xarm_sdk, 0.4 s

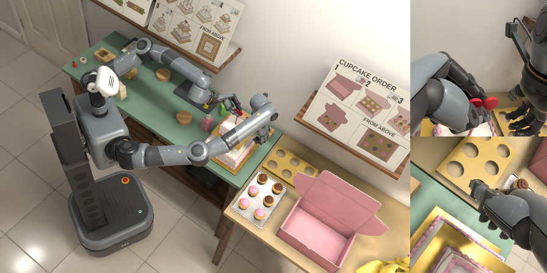R 678 -289 197, -19 43 -88, 38 -80 -47, 0, tips 67 95 79, 27 81 105, 6 85 111, -16 79 105. L 617 -224 295, 37 -70 -61, -89 -45 -2, 0, tips 17 -37 124, 24 -53 125, 6 -53 125, -13 -42 57. Base. Camera -156 -1057 1632, 35 47 -81, 88 -47 10
right.set_servo_cartesian([678.4, -288.6, 196.9, -151.7, -0.6, 25.1])
right.set_gripper_position(0)
right.move_thumb(66.5, 94.9, 79.2)
right.move_index(27.2, 81.1, 104.9)
right.move_middle(5.6, 84.9, 110.6)
right.move_ring(-15.8, 78.7, 105.3)
left.set_servo_cartesian([617.2, -224.3, 295.3, -177.7, -52.2, -65.0])
left.set_gripper_position(0)
left.move_thumb(16.7, -36.9, 123.6)
left.move_index(24.0, -52.7, 124.7)
left.move_middle(5.6, -52.8, 124.6)
left.move_ring(-13.5, -42.1, 56.7)
base.move(0.0, 0.0, 0.0)

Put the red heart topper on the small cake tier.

right.set_servo_cartesian([678.3, -288.5, 196.9, -151.7, -0.6, 25.1])
right.move_thumb(65.9, 95.2, 79.3)
right.move_index(27.3, 80.4, 104.2)
right.move_ring(-15.8, 78.6, 105.2)
left.set_servo_cartesian([617.3, -224.4, 281.1, -177.7, -52.2, -65.0])
left.move_thumb(17.7, -47.8, 119.6)
left.move_index(23.0, -46.1, 122.1)
left.move_middle(5.6, -47.3, 121.9)
left.move_ring(-13.3, -41.4, 57.5)
